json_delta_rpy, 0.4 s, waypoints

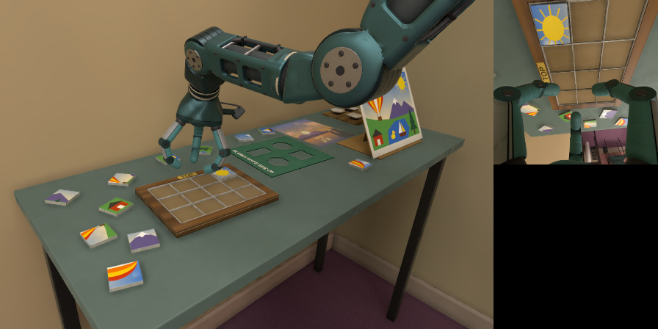R 591 51 68, 1 19 -98, -77 63 12, 55, tips 0 -36 142, 31 18 142, -30 17 142. Base. Camera 47 430 376, 65 -64 -42, -69 -73 4

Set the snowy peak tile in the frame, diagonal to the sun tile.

{"arm": {"position": {"x": -60.8, "y": 156.0, "z": -15.5}, "rotation": {"roll": 0.0, "pitch": -1.0, "yaw": -7.1}, "grip": 0.38, "thumb": {"thumb_x": 0.0, "thumb_y": -0.2, "thumb_z": -0.1}, "index": {"index_x": 0.4, "index_y": -0.2, "index_z": -0.2}, "middle": {"middle_x": -1.3, "middle_y": 0.5, "middle_z": 0.5}}}
